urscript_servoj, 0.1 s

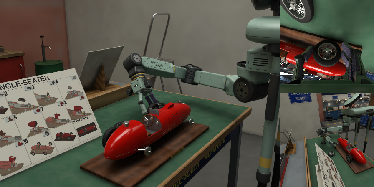R joints 23 87 -73 97 128 -100 -105, 565 264 68, -58 24 -78, 2 -95 -31, 84. Torso joints 606. Base. Camera -127 1238 508, 58 -76 -29, -80 -61 -1
servoj([0.4089, 1.5124, -1.2727, 1.6868, 2.2295, -1.7509, -1.8284])
rq_move(77)
set_torso([0.606])
set_base([0.000, 0.000, 0.0000])

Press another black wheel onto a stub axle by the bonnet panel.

servoj([0.4236, 1.4990, -1.2707, 1.7256, 2.2317, -1.7340, -1.8010])
rq_move(102)
set_base([0.000, 0.000, 0.0002])
